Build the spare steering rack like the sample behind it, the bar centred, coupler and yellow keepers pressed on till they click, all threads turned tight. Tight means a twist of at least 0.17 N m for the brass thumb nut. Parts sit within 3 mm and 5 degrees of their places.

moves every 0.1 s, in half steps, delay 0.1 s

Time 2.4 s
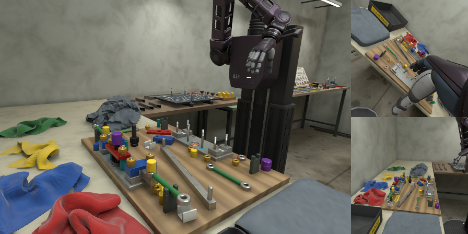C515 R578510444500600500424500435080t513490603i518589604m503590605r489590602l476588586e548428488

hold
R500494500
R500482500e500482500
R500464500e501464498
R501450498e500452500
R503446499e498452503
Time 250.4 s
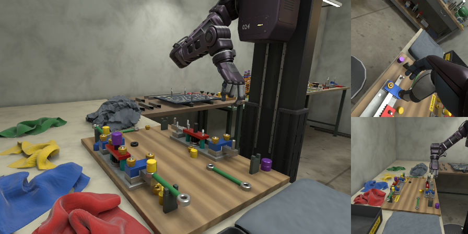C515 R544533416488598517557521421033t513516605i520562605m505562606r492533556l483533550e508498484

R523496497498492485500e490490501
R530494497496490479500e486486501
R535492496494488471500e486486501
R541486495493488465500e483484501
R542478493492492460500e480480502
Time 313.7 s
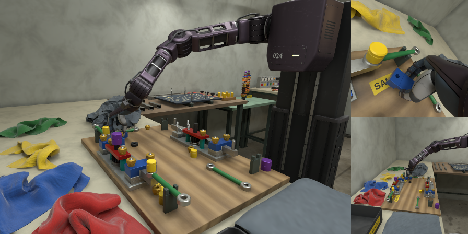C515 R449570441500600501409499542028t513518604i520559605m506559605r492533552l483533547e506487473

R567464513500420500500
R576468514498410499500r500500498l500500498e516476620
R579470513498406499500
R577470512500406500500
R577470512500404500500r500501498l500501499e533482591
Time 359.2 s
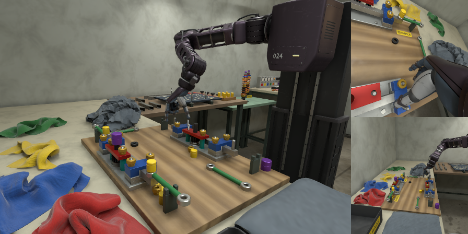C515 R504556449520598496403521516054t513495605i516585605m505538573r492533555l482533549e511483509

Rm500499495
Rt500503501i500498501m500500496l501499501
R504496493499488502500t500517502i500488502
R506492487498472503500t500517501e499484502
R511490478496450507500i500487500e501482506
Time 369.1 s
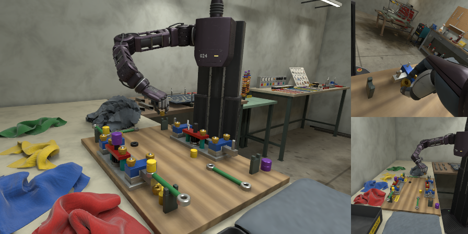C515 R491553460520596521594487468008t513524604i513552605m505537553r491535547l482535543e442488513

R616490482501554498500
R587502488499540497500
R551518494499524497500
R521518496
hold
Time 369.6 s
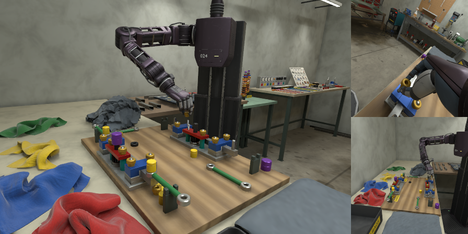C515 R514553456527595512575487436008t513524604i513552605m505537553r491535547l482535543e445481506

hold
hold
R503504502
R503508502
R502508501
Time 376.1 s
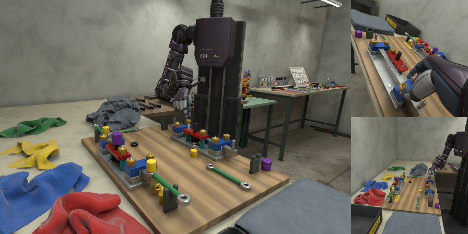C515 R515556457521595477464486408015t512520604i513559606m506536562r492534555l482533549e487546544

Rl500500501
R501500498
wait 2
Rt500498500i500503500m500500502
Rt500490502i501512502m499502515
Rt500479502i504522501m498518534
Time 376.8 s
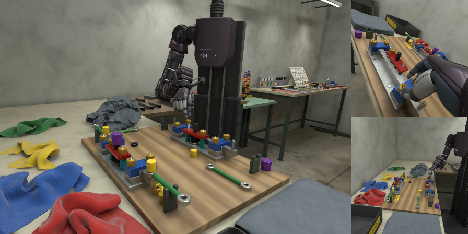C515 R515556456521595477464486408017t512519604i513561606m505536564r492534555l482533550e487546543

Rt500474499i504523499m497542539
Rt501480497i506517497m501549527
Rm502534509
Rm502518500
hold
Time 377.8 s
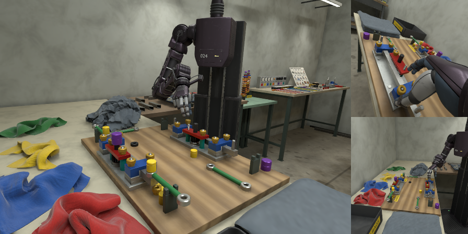C515 R515553456523596482479487403062t513503605i520578606m505578605r492534555l482533550e483545541

R500500496509408508500t499513500i500489500m500488500
R500502496509404508500t500513500i500489500m500488500
R502500497506402509500t500505500i500489500m500490500
R505500496505400508500t500503500i500495500m500495500
R507500497504400509500t500499500i500499500m500499500e472440419
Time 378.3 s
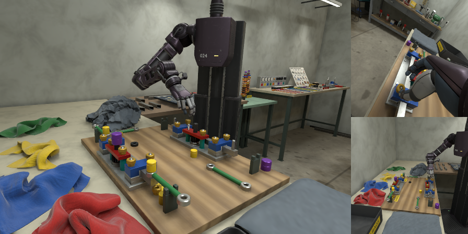C515 R515553456520598506554495416032t513517605i520562606m505562605r492534555l482533550e460528529

R507500497501402510500t500506499i500497499m500498499l500500499e479432412
R506502499498402511500t500503500i500498500m500498500l500499500e485422409
R506502499496402510500t500505499i500496499m500497499e496418406
R506502501495402511500t500499500i501500500m500501500e510418407
R506500501494402510500t500499500m500500501l501500500e521420412
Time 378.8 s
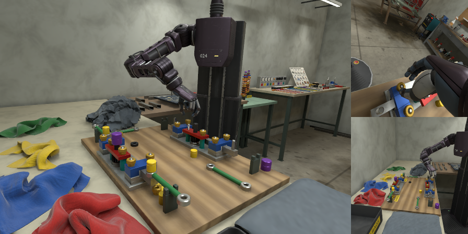C515 R515554456501599515599502484025t513521604i520558605m505559605r492534555l482532550e455511508

R505500503492402509500m500500501e531424418
R505502503491402506500i500501500e536422426
R504502505491402504500e541424433
R502500504489402503500e549426436
R502502504489402503500e548428448
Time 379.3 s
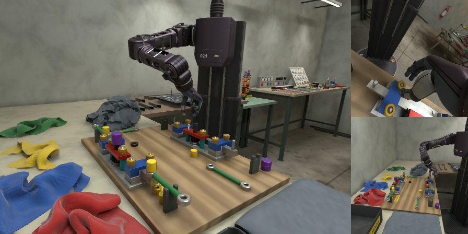C515 R515554456487599501578509562027t513520604i520559605m505559606r492534555l482532550e463492488

R502502504488402500500e554428451
R501502506489402498500e553426460
R500502504490404496500e547438470
R498502503491406495500e541452476
R499502502493412493500
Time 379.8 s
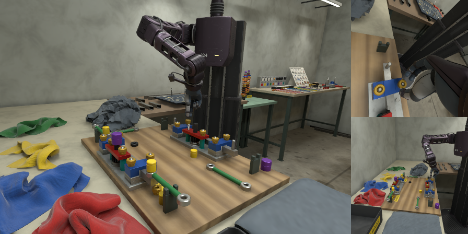C515 R515555456495598483508517598027t513520604i520560605m505559606r492534555l482532550e475475477

R499500502494428494500e517484492
R501500503498450496500
R502500501498474499500
hold
hold
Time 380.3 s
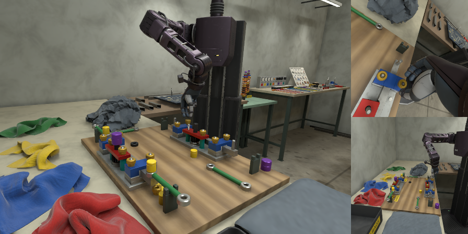C515 R515555456507598480464521591027t513520604i520560605m505559606r492534555l482532550e479470475

hold
hold
hold
R502498504
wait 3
R501512503501500498500
R502524504
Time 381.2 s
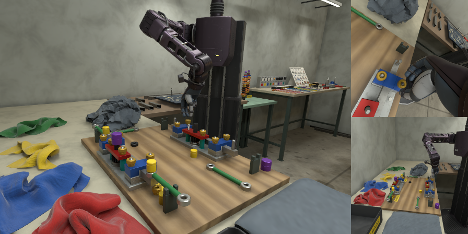C515 R515555456507598480464521591027t513520604i520560605m505559606r492534555l482532550e479470475

R502528504
R502524501
R502514501
R502506501
hold
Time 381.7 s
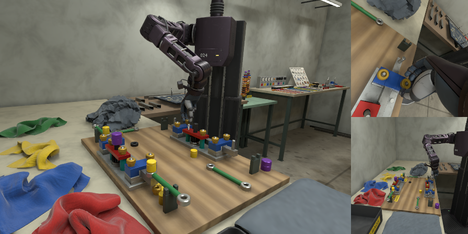C515 R515560457508598481464521591027t513520604i520560605m505559606r492534555l482532550e479475475

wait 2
R502498501500502500500t500505500i500496500m500494500
R502498501500506500500
R502500501500512500500i500496500m500494499
R503500502500524500500t500499500i500496500m500494500
R505500503500560500500i500496500m500495500
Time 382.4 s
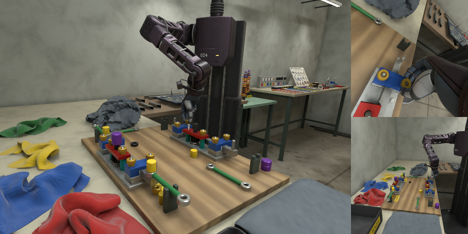C515 R515560457507598481468521592020t513522605i520556605m505553605r492534555l482532550e479475475

R506500501500598500500i500496500m500500499e469506516
R506500499500622500500i500495500m500502499
R506498499500628500500t500502500i500499500m500499499e445518532
R506500499500630500500t501507499i499498499m500494499
R506500499500628500500t501513497i498496498m500492498r500500498l500500498
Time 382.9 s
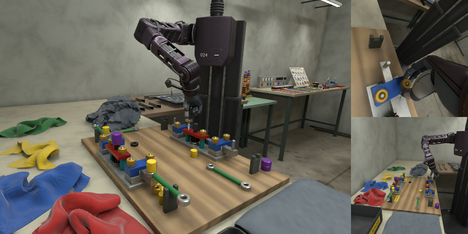C515 R515560457491598481543521588019t512521605i521552606m505553605r492534555l482532550e471478480

R505498496500628500500t502516496i498494498m500491497e455480531
R505498496500624500500r500500497l501500498
R502500497500610500500i499493498m499491496l501500498
R502500497500592500500r500500498
R501498498502584501500r500500498l500500498
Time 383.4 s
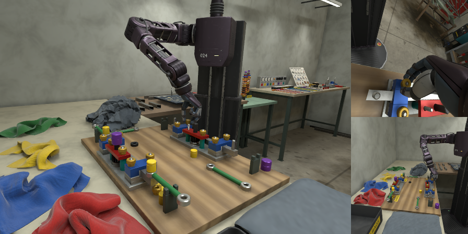C515 R516561456479598498598521507015t512523605i520551605m505551605r492533552l483533548e461474486

R501498498502578501500e512460491
R500500500502572501500r500500498l500500498e495488504
R502500501500570500500
R500500500500576500500t501515495i499494498r500501498l500501498
R500500500499596502500
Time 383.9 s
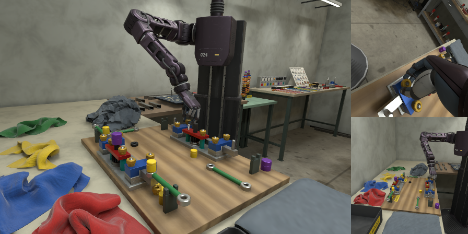C515 R516561456483598512582521447015t512523605i520551605m505551605r492533550l482533545e460469487

R498500499501618503500
R496498500499628502500e494572517
R497500501499630502500t502514496m500490496r500501499l500501499
R497500501501632503500e538524469
R498498503502620501500e552484450
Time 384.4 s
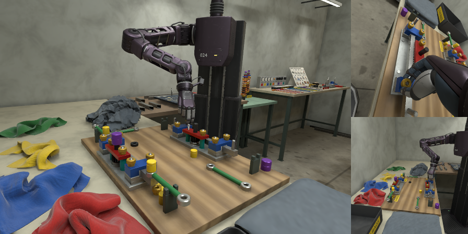C515 R515561456499598521505521402015t512524604i520551605m505551605r492534548l482534543e456486493

R499498502501578503500e541468457
R501498503r499501499l500501500
R502498504501508503500
hold
hold
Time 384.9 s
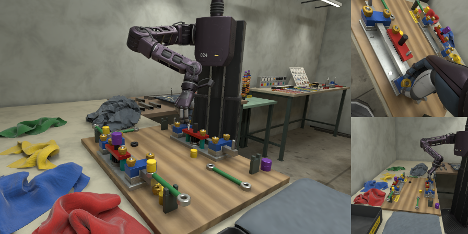C515 R515561456510598518452521415015t512523604i520551605m505551605r491536547l482535543e463484486

Rt501514496
R503498502500496500500t500507498i500497499m500495498
R503498502501484498500t500499500i500501500m500501500e499480497
R505498503501448498500t500498500i500503500m500502500
R506498501500412500500t500496500i500504500m500504500e480456509
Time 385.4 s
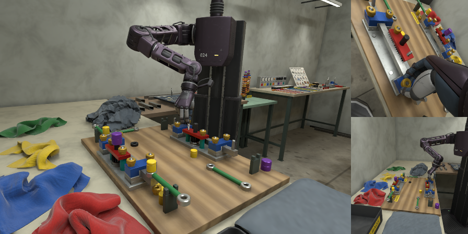C515 R515561456509598519459521411017t512522604i520552605m505552606r491536547l481535543e463482486

R506498501500390500500t500496500i500503500
R506498501500382500500t500498500m500502500e478468517
R506498501500382500500e475488522
R505500503500386500500t500501500i500502500m500503500r500499502l500499502e485486512
R505500503499398497500
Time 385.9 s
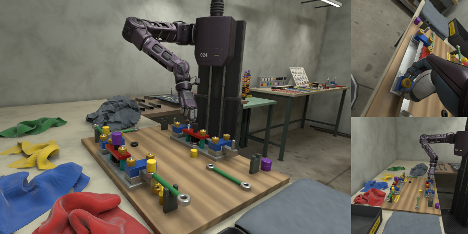C515 R515561456490598519547522414024t512519604i520556605m505556606r491536547l481535543e458474489

R506498501499414497500r500498502l500499503
R506498501500426500500r501498503e559432457
R503498499499434502500m501500500r500499505l501499504e540458473
R503498499497440501500e501512498
R502500504499444497500l501499502e466556521
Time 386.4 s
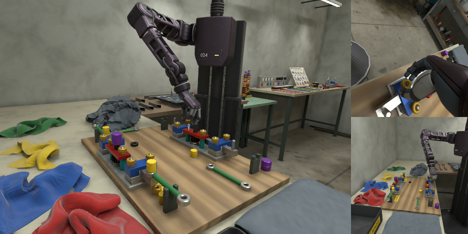C515 R515560456480598508590521463025t512520604i520558605m505558606r492533552l482534547e466463483

R501500506501444498500r500500502l500499502e463570526
R500500504500428500500l500500501
R502500504499406502500l500500501
R502498504500390500500
R501500506500384500500e532528478
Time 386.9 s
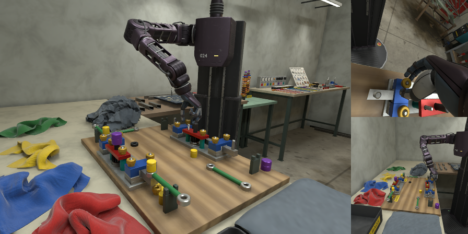C515 R515560456480598495595521523025t512520604i520558605m506558606r491533555l482533550e460476487

R500500504500380500500
R500500504500380500500e549506466
R501500503500382500500e552490464
R499498502500384500500
R497498501500382500500e544486473
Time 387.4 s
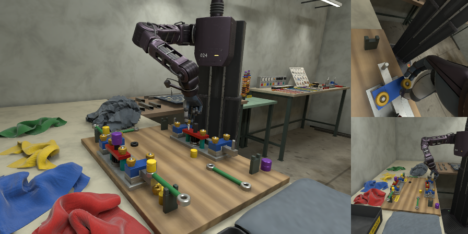C515 R515561457494598481532520593025t512520604i520558605m506558606r491533555l482533550e470480480

R497500501500382500500e546474474
R500498500500410500500e539470479
R502498501500456500500
R502500501500488500500
hold
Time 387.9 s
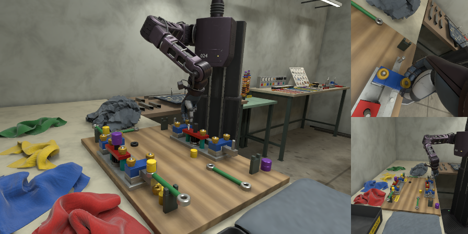C515 R515560457508598482464520591025t512520604i520558605m506558606r491533555l482533550e479475475

hold
R503500502499502502500t500505500i500495500m500494500
R503498502499506502500
R502498501500512500500t500505500i499495500m500494499
R502498501500524500500t500499500i499495500m500494499
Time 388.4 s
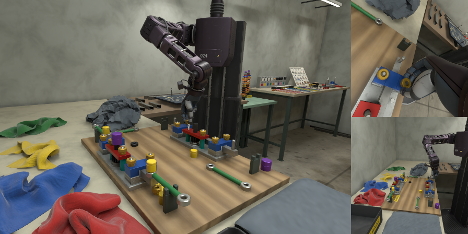C515 R515560457507598481466520592018t512523605i520554605m506554606r491533555l482533550e479475475

R503500502498560499500t501503499i499498499m500497499e484506507
R506500501498600499500t502509497i499496498m499495498r500501499l501500499
R507500500498622499500t502516496i499495498m499494497r500500497l501500498
R506500499500626500500t501511497i499496499m500496498
R504498498500628500500r500500498l501500498
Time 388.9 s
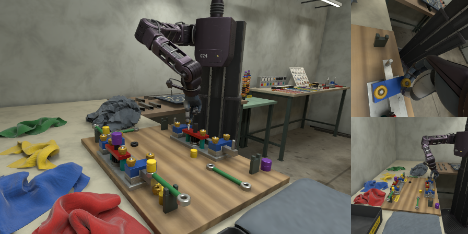C515 R515561457493598480533521592015t512524604i520553605m505552605r492534553l482533549e473477478

R504498498500630500500i499495498m500495498r500500498l501500498
R504500498498630499500t502512497i499494498m499494498r500500498
R504500498498624499500t502513496i499493498m499493497r500500498l500500498e467472524
R504498498498606499500r500500498l500500498
R501498498500588500500t502514496r500500498
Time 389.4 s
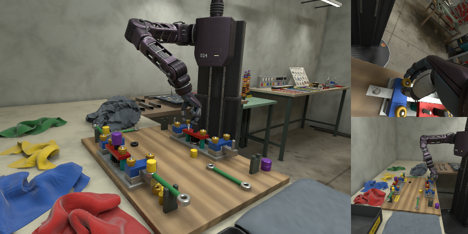C515 R515561456479598497598521507015t512525604i520553605m505552605r492533550l482533545e461474487

R501498498500574500500r500501498l500501498e509452494
R501498498500572500500t502509498i499495499m500496499e508460495
R502500501500572500500e485504512
R502500501500576500500r500501499l500501499
R500500500500582500500t502510497m500495497e456566541
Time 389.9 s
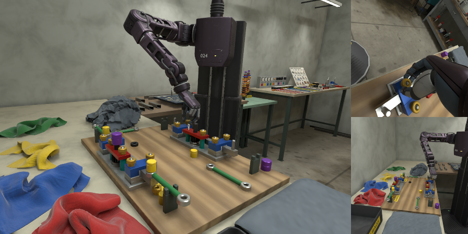C515 R515561456481598509586521454015t511524604i520552605m505552605r492534548l482534544e461468487

R498500499500598500500t503512497i499494498m500493497
R498500499500616500500t503513496r499501499
R497500498499628502500t503513496i499493497e498576518
R497498501499630502500e518558497
R499498502499632502500r500501500e537516466
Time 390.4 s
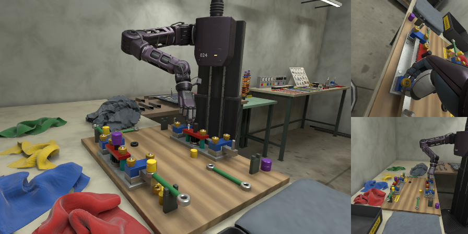C515 R515561456496598520517521404015t512525604i520553605m505552605r491535547l482535543e454486495

R499500502499622502500e553478444
R499498502499580502500e542472455
R499498502499536502500
hold
R502498501502502501500t502508498i499495499m500495498
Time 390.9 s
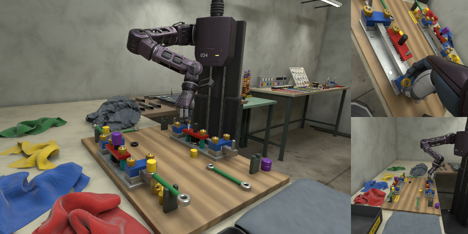C515 R515561456509598517452519415015t512525604i520553605m505552605r491536547l482535543e462486487

hold
R502498501t501509498
hold
R502498501500496500500t501505499i500497499m500498499e502490497
R502498501500492500500t500500499i500500499m499500500e503484495
R504498500500468500500t500498500i500502500m500502500e494472499
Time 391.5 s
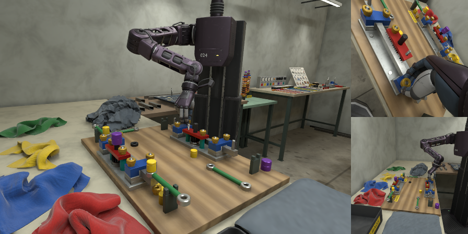C515 R515561456509598518453520414016t512524604i520553605m505552605r491536547l482535543e463484486

R506500499501430498500t500496500i500504500m500504500
R506500499501400498500t500497500e478458512
R506500501500386500500i500502500
R505498503502384501500t501500500i500501500m500502500r500498502l500500502e478470517
R505498503502382501500i500501500r500498503l500499503e480486518
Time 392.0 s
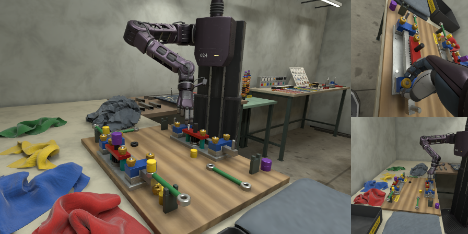C515 R515561456498598521509521403024t512520604i520557605m505556605r491536547l482535543e459477488

R505500503501390498500r500499505l501498505e495482504
R506500501499402497500r500499503
R506498501500412500500r500500502l500500502
R504498500499422502500r500500502l500500501e548442464
R503498499497430501500l500500501e513496489
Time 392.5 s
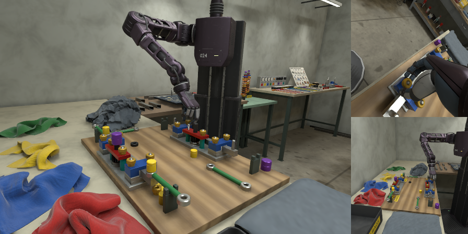C515 R515561456481598511585522451024t513521604i520558605m505558605r492534552l482533548e464464484

R502500504498438499500r500500502e472546518
R500500507501436498500r500500502l500500501e465568526
R501498506502420501500l500500501
R502500504502400501500
R502498504500386500500
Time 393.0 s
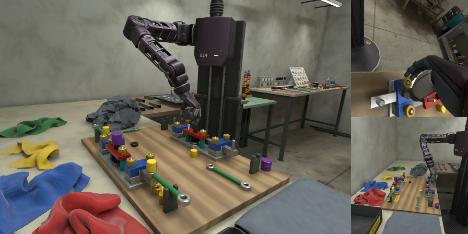C515 R515561457479598500598521500024t513520604i520558605m505558605r492534555l482533549e460475487

R502500504500382500500e532522478
R500500504500382500500
R500500504500382500500
R499500502500382500500e551492466
R499498502499382502500
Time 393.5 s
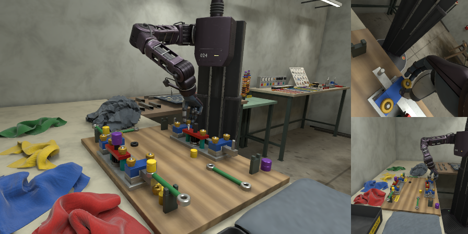C515 R515561457489598483555521581024t513521604i520558605m505558605r492534555l482533550e467481482

R497498501499384502500e549478469
R499500502499386502500e550466472
R500498500500418500500
R502498501502460501500
hold
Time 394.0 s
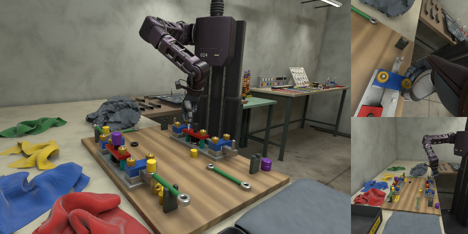C515 R515560457507598480468521592024t513521604i520558605m505558605r492534555l482533550e479475475

hold
hold
R502500501500502500500t500504500i500496500m500495500
R502500501500506500500
R502500501500512500500t500504500i500496500m500495500
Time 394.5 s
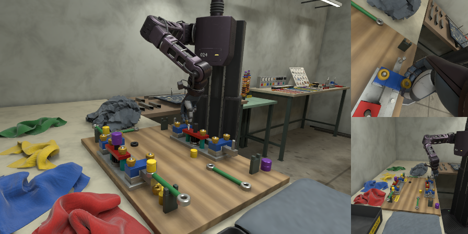C515 R515561457507598481464520591023t513521604i520557605m505557605r492534555l482533550e479475475

R503498502500524500500t500499500i500496500m500495500
R503498502498560499500i500496500m501500500e480504509
R504500500497600501500t500501500i500499500m500499499
R506500499499624502500t500508498i499499499m500497498e459508522
R507500500500628500500t501513497i499496499m500494498r500500498l501500498e449518530
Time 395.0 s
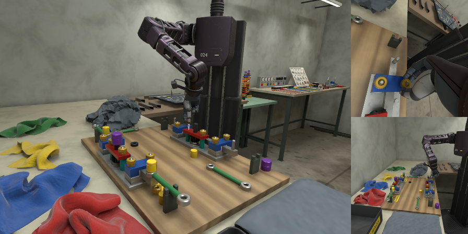C515 R515561457499598479502521598019t513521605i521552605m505553606r492534555l482533550e476476477

R506500499501628498500t501513496i499495498m500493497
R506500499501628498500t501510498m500494498r500500498
R504498498500628500500r500500498l501500498e455486531
R505498496500624500500t502511498m499493498r500500498
R504498498500610500500t502513496m499492497r500500498l500500498e481456512
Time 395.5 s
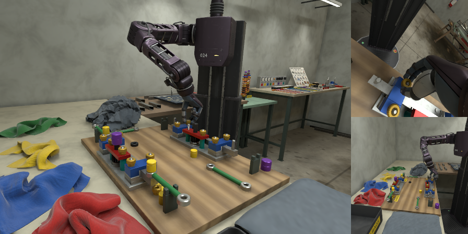C515 R515561457481598491587521544016t512524604i520552605m506553605r492534553l482533547e463478485

R504500498500594500500t502514496i498494499r500500498l500500498
R501500498500580500500r500500498
R501498498500576500500i499494498r500500498l500501498e515452491
R502500501500572500500t500510497i499495498m500494498r500500498e490498508
R504500500500570500500r500501498
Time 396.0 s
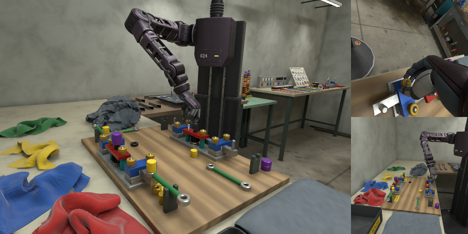C515 R515561456480598507592521467015t513525604i520552605m505552605r492534550l482533545e463466485

R501500498500576500500t501512496m500493497l500501499
R499500497500594500500t502514496i499495499m500492497e456594548
R497500498499614502500r500501499
R497498498499628502500
R497500498499632502500i499494498e515556498
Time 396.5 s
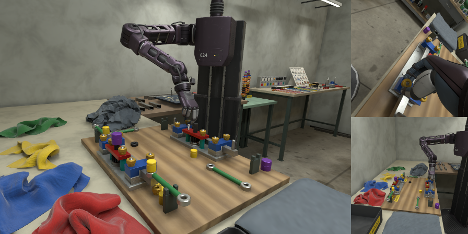C515 R515561456491598519548521415015t512524604i519552605m505552605r492535548l482535543e454482494

R497500501500632500500e536516468
R497500501500622500500e550476446
R499500502501580503500
R499498502501536503500e520486479
hold
